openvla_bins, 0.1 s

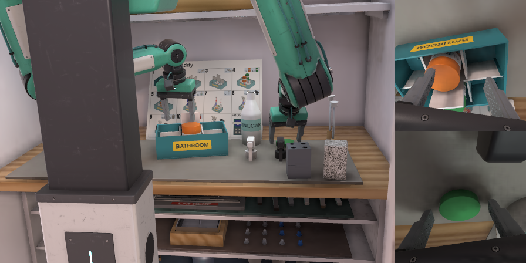R 290 24 1517, 3 75 66, -100 6 -3, 80. L -54 -45 1439, 10 89 45, -95 -5 31, 72. Base. Camera 1287, -5 -96 -28

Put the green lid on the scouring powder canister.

128 128 128 128 128 128 185 109 131 122 126 103 123 168 128 128 128
